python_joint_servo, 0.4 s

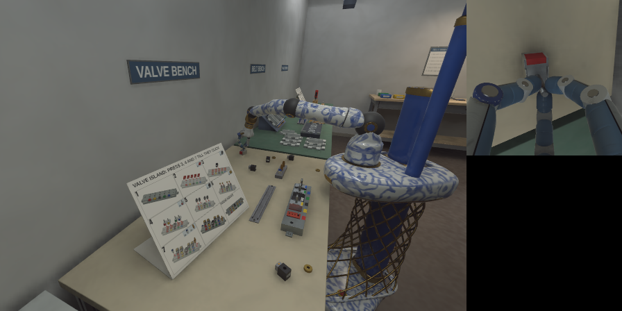R joints 31 79 -54 46 62 58 4, 515 -536 57, 18 -21 -96, 22 -94 25, 6, tips 0 -12 146, 8 5 146, -9 6 147. Torso joints 594. Base. Camera 758 841 565, -12 -92 -38, -99 12 1
arm.servo_j([0.548, 1.387, -0.940, 0.811, 1.088, 1.011, 0.073])
arm.gripper.move(0.006)
arm.move_thumb(0.000, -0.012, 0.146)
arm.move_index(0.008, 0.005, 0.146)
arm.move_middle(-0.009, 0.006, 0.147)
torso.move(0.594)
base.move(0.000, 0.000, 0.000)

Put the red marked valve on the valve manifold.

arm.servo_j([0.467, 1.287, -0.921, 1.044, 1.101, 0.951, -0.038])
arm.gripper.move(0.000)
arm.move_thumb(0.000, -0.007, 0.144)
arm.move_index(0.002, 0.001, 0.143)
arm.move_middle(-0.001, 0.001, 0.143)
